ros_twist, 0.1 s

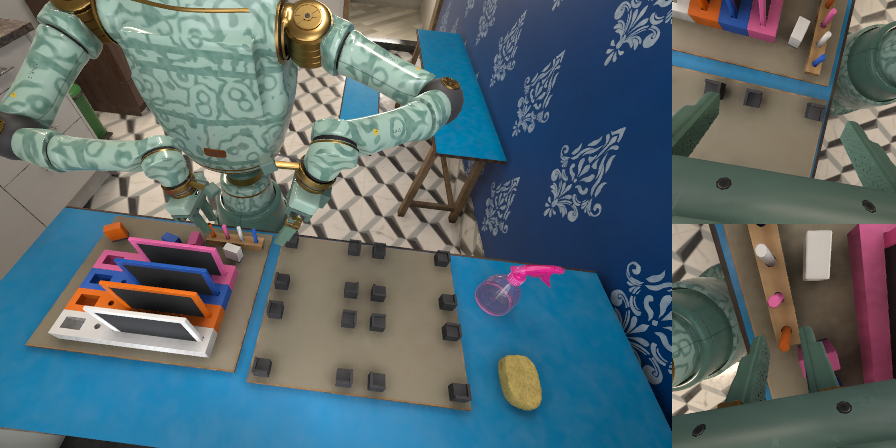R 327 26 92, 0 20 -98, 100 0 0, 28. L 384 246 231, 0 -41 -91, -100 -1 0, 110. Base. Camera 775 354 724, -62 -1 -79, -10 99 7

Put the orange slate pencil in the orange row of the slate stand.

right_twist: {linear: {x: -0.001, y: 0.000, z: -0.040}, angular: {x: 0.00, y: 0.00, z: 0.00}}
right_gripper: {position: 0.028}
left_twist: {linear: {x: 0.000, y: 0.000, z: 0.000}, angular: {x: 0.00, y: 0.00, z: 0.00}}
left_gripper: {position: 0.110}
cmd_vel: {linear: {x: 0.000, y: 0.000}, angular: {z: 0.00}}
